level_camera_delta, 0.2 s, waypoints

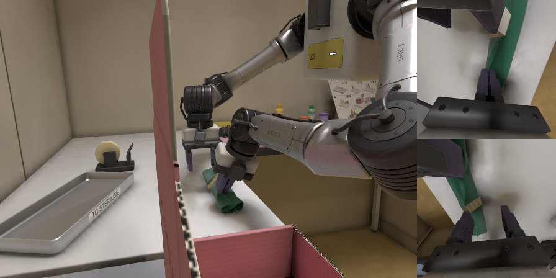R -26 237 773, 0 100 0, -98 0 -20, 56. L 25 268 690, -38 88 27, 92 34 19, 2. Base. Camera 313, -1 21 98, 100 3 0

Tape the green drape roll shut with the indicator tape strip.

R497502499500500500500 L500500500500500500498 B500500500
